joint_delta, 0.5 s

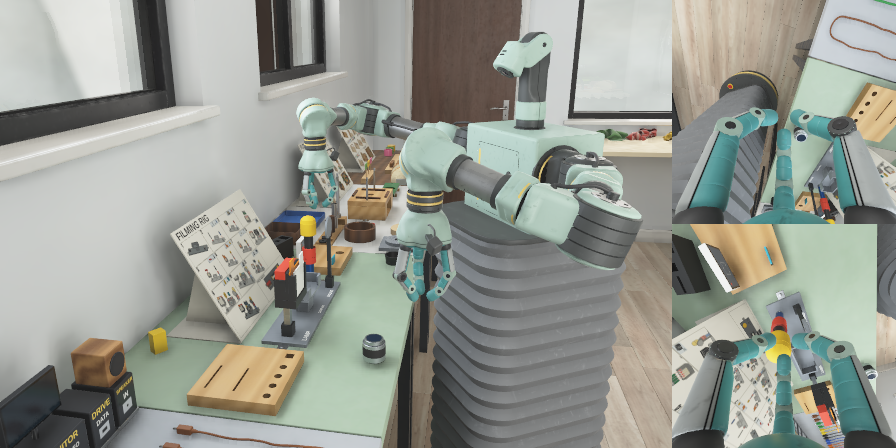R joints 109 68 -97 111 -120 120 85, 421 -376 247, -2 1 -100, -13 99 1, 22, tips 0 -19 146, 16 10 146, -17 9 146. L joints 93 56 -75 117 -129 132 28, 424 279 255, 1 0 -100, 97 24 1, 18, tips 0 17 146, 15 -8 146, -15 -8 146. Torso joints 431. Base. Camera 842 1113 670, -29 -91 -30, -95 31 -2

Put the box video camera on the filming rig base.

R466505485314444528860516t500491500i509504500m492504500 L501500500500500501500499t500500500i500500500m500500500 B500500500
